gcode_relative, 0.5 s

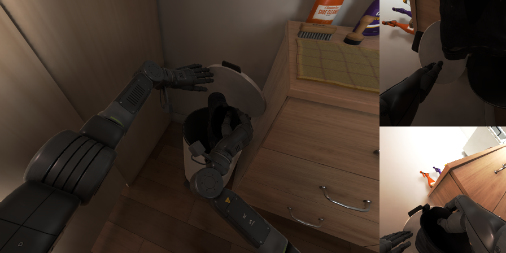R 706 -128 553, 100 0 -9, 4 -91 41, 0, tips 16 43 124, 21 56 126, 7 52 125, -13 49 121, -28 50 110. L 902 4 500, 59 -7 -80, -26 93 -27, 30, tips 55 -104 75, 27 -144 97, 4 -153 102, -19 -145 97, -40 -123 85. Base. Head 0 18. Camera 350 0 899, 66 0 -75, 0 -100 0

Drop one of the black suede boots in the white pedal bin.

T1 G91 G1 X40.1 Y1.2 Z-63.8 A4.4 B6.8 C0.7 S0.0
T2 G91 G1 X0.0 Y0.0 Z0.0 A0.0 B0.0 C0.0 S30.0
T2 M100 (ring) 1.1 0.0 0.5
